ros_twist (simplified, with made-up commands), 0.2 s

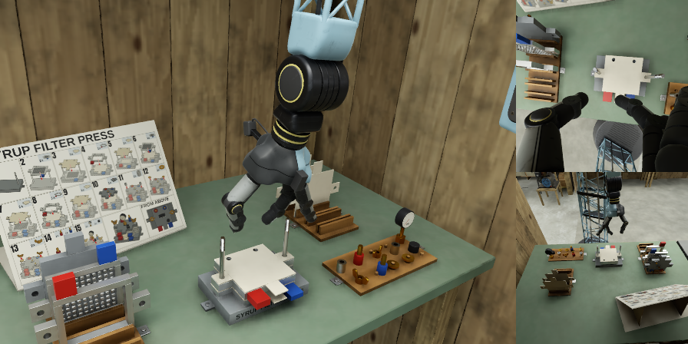R 483 416 1078, 24 22 -95, 44 -89 -10, 46, tips 0 -36 176, 30 125 157, 0 33 178, -30 116 165. Base. Camera -208 553 1481, 90 -18 -40, -17 -98 6

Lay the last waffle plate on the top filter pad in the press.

twist: {linear: {x: 0.020, y: 0.247, z: -0.009}, angular: {x: 0.19, y: 0.47, z: 0.26}}
gripper: {position: 0.046}
thumb: {thumb_x: 0.000, thumb_y: 0.000, thumb_z: 0.000}
index: {index_x: 0.000, index_y: 0.000, index_z: 0.000}
middle: {middle_x: 0.000, middle_y: 0.000, middle_z: 0.000}
ring: {ring_x: 0.000, ring_y: 0.005, ring_z: -0.002}
cmd_vel: {linear: {x: 0.000, y: 0.000}, angular: {z: 0.00}}
